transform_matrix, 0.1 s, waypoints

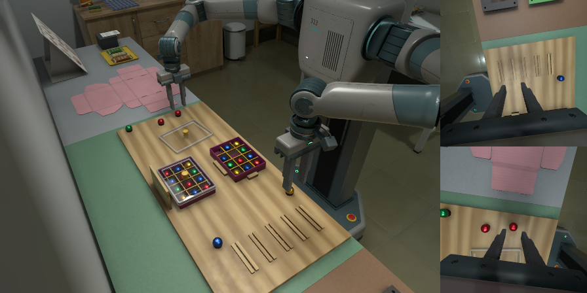R 538 -380 77, -1 1 -100, -100 0 1, 42. L 511 307 183, 0 0 -100, 100 0 0, 41. Base. Camera 965 698 791, -39 -66 -64, -85 53 -3
right matrix: -0.004 -1.000 -0.006 0.538 -1.000 0.004 0.006 -0.380 -0.006 0.006 -1.000 0.077; gripper: 0.042
left matrix: -0.003 1.000 0.003 0.511 1.000 0.003 0.001 0.307 0.001 0.003 -1.000 0.183; gripper: 0.041
base: 0.000 0.000 0.000

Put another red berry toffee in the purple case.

right matrix: 0.009 -1.000 0.000 0.539 -1.000 -0.009 -0.005 -0.392 0.005 0.000 -1.000 0.062
left matrix: -0.003 1.000 0.005 0.511 1.000 0.003 0.005 0.307 0.005 0.005 -1.000 0.183
